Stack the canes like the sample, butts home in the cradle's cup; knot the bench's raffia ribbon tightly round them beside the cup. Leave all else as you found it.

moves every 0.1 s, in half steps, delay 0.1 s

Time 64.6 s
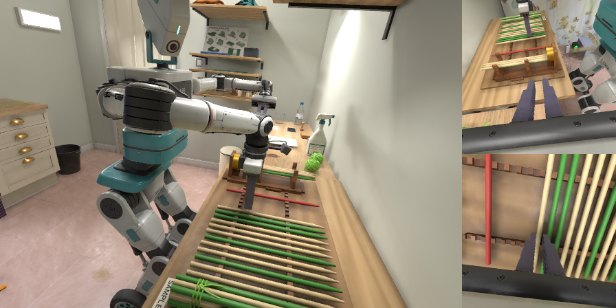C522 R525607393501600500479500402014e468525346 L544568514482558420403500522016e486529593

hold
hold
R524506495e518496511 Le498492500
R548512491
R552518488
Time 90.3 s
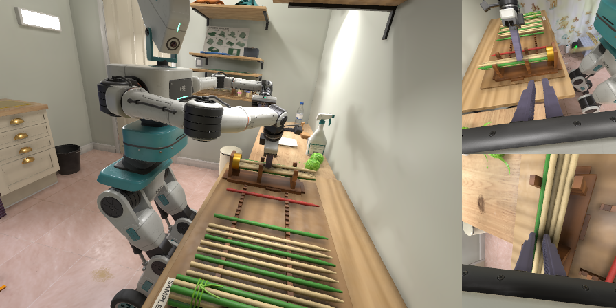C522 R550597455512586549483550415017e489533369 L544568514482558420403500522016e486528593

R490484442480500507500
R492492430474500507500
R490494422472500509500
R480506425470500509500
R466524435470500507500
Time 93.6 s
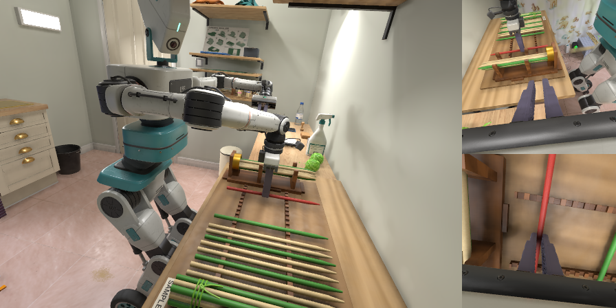C522 R544611419500600500479500402011e490528370 L544568514482558420403500522016e486528593

R528414511518500497500
R537414525524500495500
R539422543528500493500
R534448565532500491500e504498506
R527478585534500491500e506512508
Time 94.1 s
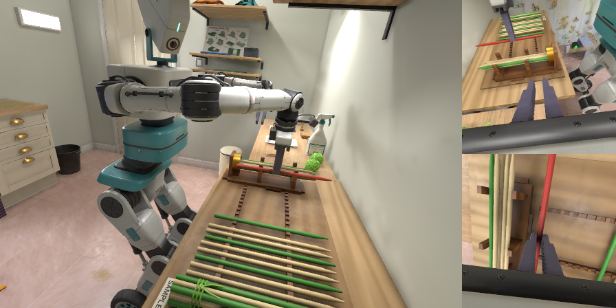C522 R552589427504598521479522405011e488523368 L544568514482558420403500522016e486528593

R523496595536500491500
R523504597536500491500
R518522573526500493500
R509544544514500496500
R505536518
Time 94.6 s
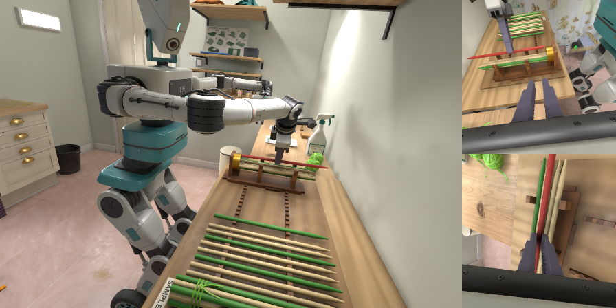C522 R558591449510587547482549414011e491530372 L544568514482558420403500522016e486528593

R500514506
hold
hold
R500512498
R498524498
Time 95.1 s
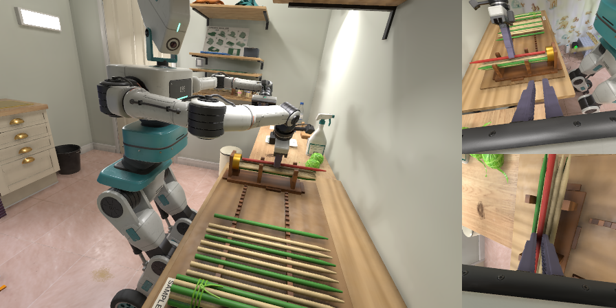C522 R558595451511587549482550415011e491533372 L544568514482558420403500522016e486528593

R488518502
R478506505
R474500505
R474500505
R472500507
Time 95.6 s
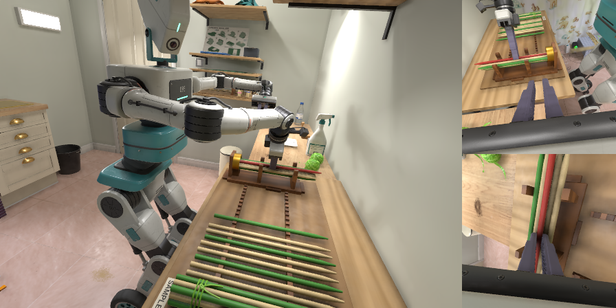C522 R554598452512587549482550415011e490535370 L544568514482558420403500522016e486528593

R472500505
R484500502
hold
hold
hold
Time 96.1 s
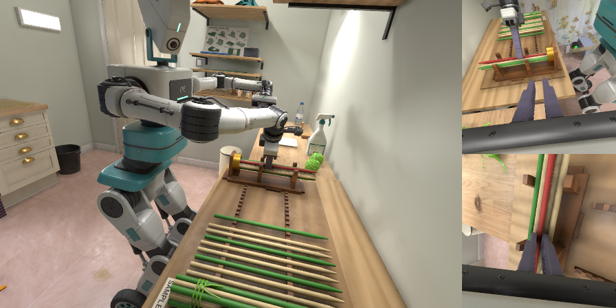C522 R550598453512587549482550415011e488534367 L544568514482558420403500522016e486528593

R500500500500500500500
hold
hold
hold
R498500500500500500506
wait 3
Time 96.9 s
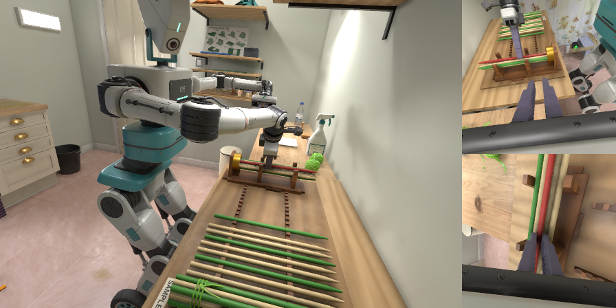C522 R550598453512587549482550415011e488534367 L544568514482558420403500522016e486528593

R496498494
R494484486500498502500
R489474470498498504497
R490476444492500504500
R490488420486500504500
